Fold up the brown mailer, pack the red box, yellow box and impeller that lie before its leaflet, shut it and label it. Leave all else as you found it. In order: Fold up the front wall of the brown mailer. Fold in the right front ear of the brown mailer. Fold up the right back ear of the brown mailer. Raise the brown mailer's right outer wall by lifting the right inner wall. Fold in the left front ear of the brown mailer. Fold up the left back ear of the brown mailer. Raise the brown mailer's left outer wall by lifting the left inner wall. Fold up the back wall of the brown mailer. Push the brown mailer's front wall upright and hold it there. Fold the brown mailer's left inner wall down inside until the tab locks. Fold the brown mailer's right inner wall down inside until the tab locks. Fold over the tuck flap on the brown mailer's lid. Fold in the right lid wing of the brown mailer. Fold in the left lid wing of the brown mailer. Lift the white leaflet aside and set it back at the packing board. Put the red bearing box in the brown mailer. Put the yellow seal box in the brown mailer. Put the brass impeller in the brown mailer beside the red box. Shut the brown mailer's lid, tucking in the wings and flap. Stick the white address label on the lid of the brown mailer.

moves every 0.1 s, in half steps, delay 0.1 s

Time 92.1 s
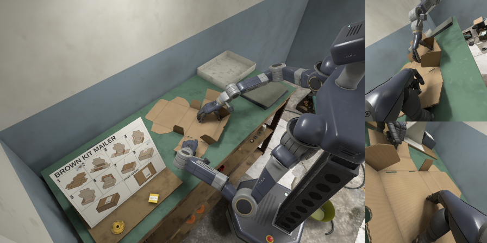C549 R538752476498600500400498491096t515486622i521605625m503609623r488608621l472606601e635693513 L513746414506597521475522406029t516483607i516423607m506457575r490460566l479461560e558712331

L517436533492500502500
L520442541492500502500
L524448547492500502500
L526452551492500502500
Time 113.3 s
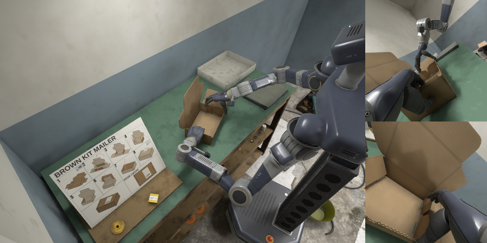C549 R547737484491599506412489546096t515482620i521611621m504611624r488611619l472609599e641697513 L524742436521583552465556425010t516469623i515436625m506454564r490457556l478458551e559719344

R500512502494500492500t500506502i499497501r500493503l500494504
R500518504492500490500t500511503i499495502m500496501
R500522504492500490500t500513503i500495502m500496501
R498526506492500490500t500512503l500499501 L500508502
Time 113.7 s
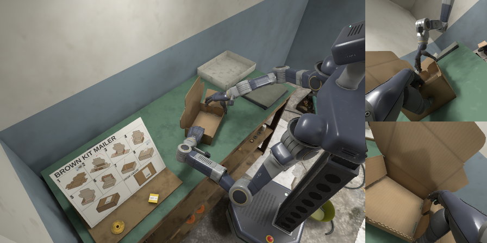C549 R547737484493600504411492545096t515484621i521606623m504610622r488605622l472604602e640696513 L524742436521583552465556425009t515469623i515436625m506454563r490457556l478458551e559719344

R496526506492500490500 L500514504498500498500
R500526504 L502520504496500498500
L504528504496500498500
L506534504494502496500
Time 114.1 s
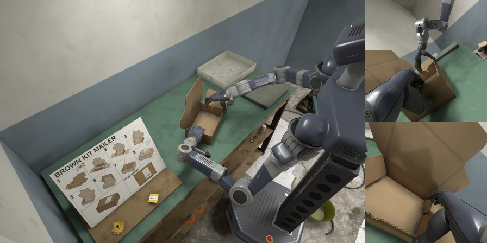C549 R547737484493600504411492545096t515489622i521605624m503609622r488605622l472603603e640696513 L524742436521583552466556425009t515469623i515437625m506453563r490457556l478458551e559719344

L506540506
L508546506
hold
L508546506492502496500
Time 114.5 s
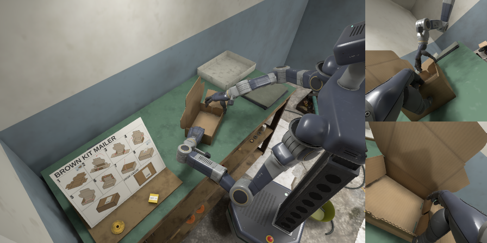C549 R547737484493600504411492545096t515490622i521605624m503609622r488605622l472603603e640696513 L524742436521583552466556425008t515468623i515436625m506452563r490457556l478458551e559719345

hold
hold
L508542508482502501500t501491498i502513496m500503500
L508536510472502507500t502480493i504523491m500503501r500500501l500501501e484486495
L508532510468502509500t504472488i506530486
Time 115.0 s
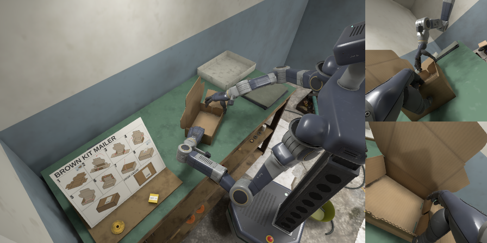C549 R547737484493600504411492545096t515490622i521605624m503609622r488605622l472603603e640696513 L524742436519586547465551421007t515467623i515437624m506453562r490457556l478458551e557717343

L508528508466502509500i506529486m500502501r499500500
L506522508468502509500t504472488i506528487l500500499
L506516508470502507500
L506512508470502507500t504472488i505524488
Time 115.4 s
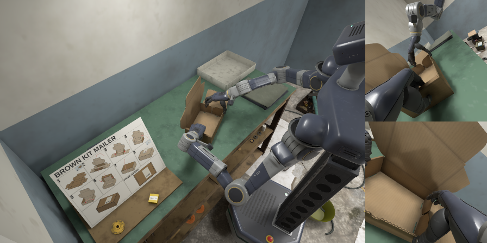C549 R547737484493600504411492545096t515490622i521605624m503609622r488605622l472603603e640696513 L524743436511595528461530413000t515464622i517446623m507454561r490457557l478459551e552712343

L506508508472502507500t504471487i506526486
L504508506482502505500
L504508504
hold
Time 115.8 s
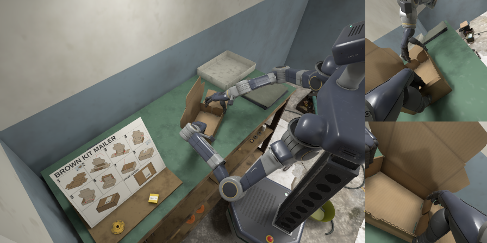C549 R547737484493600504411492545096t515489622i521605624m503608622r488605622l472603603e640696513 L524743436505599514460515410000t516464623i517446623m507455561r489457556l478459551e548709344

L504508502498500498500
hold
hold
L504514504492502500500t503473488i505524488
L504520504488502504500t503478491i504519491
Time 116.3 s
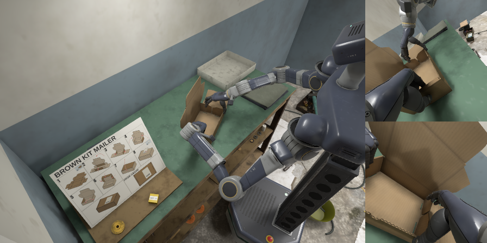C549 R547737484493600504411492545096t515489622i521605624m503608622r488605622l472603603e640696513 L524743436505599513460514409000t515464623i517446623m507455561r489457556l478459551e547708345

L504528502486502503500t502481493i503516493
L504532502486500503500t502483494i503514494
L504538502484500503500t501485495i502512495
L502542502486502503500t502486496i502511496
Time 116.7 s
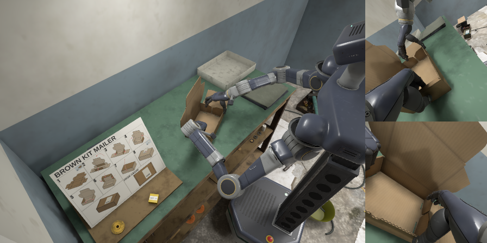C549 R547737484493600504411492545096t515490622i521605624m503609622r488605622l472603603e640696513 L524743436501600506460506408000t515464623i518446623m507455559r489457556l478459551e545706346

L502542500t501487496i501510496e496500504
Li501509497e500502500
L500536498494500498500t501487496
L502536498
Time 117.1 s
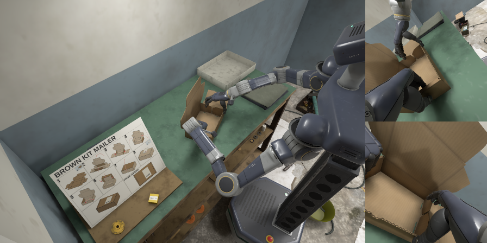C549 R547737484493600503411492545096t516490622i521605624m503609622r488605622l472603603e640696513 L524744437499600502460501409000t515465623i517446623m507455558r489457556l478459551e544705346

Li501508497
hold
hold
hold
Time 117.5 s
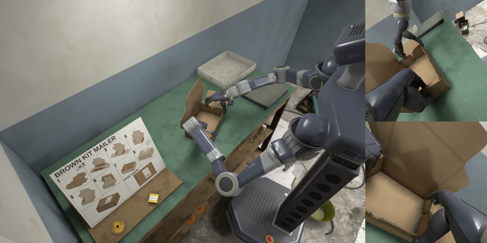C549 R547737484493600503411492545096t516490622i521605624m503609622r488605622l472603603e640696513 L524744437499600501460501408000t515466624i517446623m507455558r489457556l478459551e544705346

hold
hold
hold
hold
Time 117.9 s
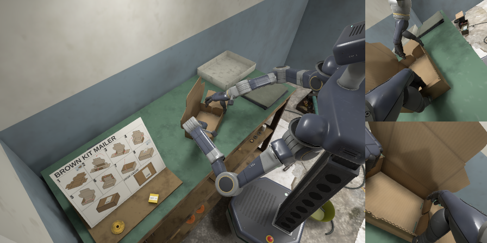C549 R547737484493600503411492545096t516490622i521605624m503609622r488605622l472603603e640696513 L524745437499600501460501408000t515466624i517446623m507455558r489457556l478459551e544705346

L500534498
hold
hold
hold
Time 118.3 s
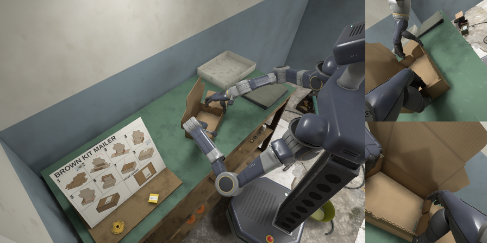C549 R547737484493600503411492545096t515491622i521605624m504610622r488605622l472603603e640696513 L524745437499600501460501409000t515466624i517447623m507455558r489457556l478459551e544705346

hold
R506508502
R514488501
R516452501r500502500l500501499e497472514
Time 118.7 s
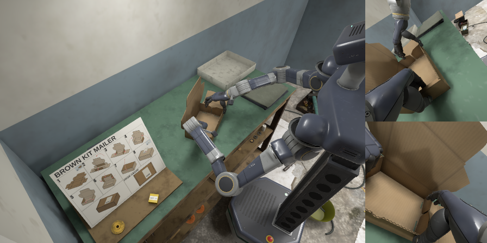C549 R548737484495600503411494545096t515494623i521605624m504610623r488605622l472603603e641696514 L524745437499600501460500409000t515466624i517447623m507455558r489457556l478459551e544705346

R518420501t500502500i500499500m500497501e493458520
R516418505498494498500t500503501i500497501m500497501e501458520 Lt501487496
R510444506498490498500t500493500i500499501m500501501
R502476504
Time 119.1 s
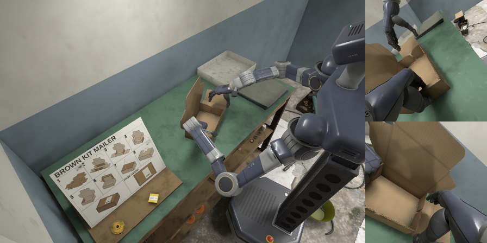C549 R552721485496600501410497543093t516496624i521603624m504604625r488607622l473601604e641688517 L524745437499600501460500409000t515466624i517447623m507455558r489457556l478459551e544705346

R498496502500498500500
R498504500
Ri500501500
hold
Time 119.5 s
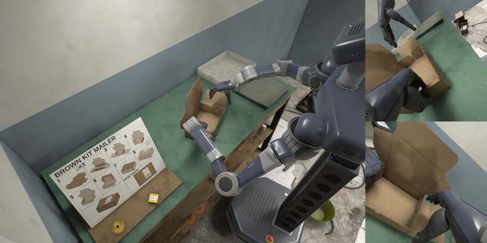C549 R553720485497600501409497541096t515488623i521603625m504606626r488607622l473601604e641688518 L524745437499600501460500409000t515467624i517447623m507455558r489457556l478459551e544705346

Ri500502500 L498502500500500500500
hold
hold
hold
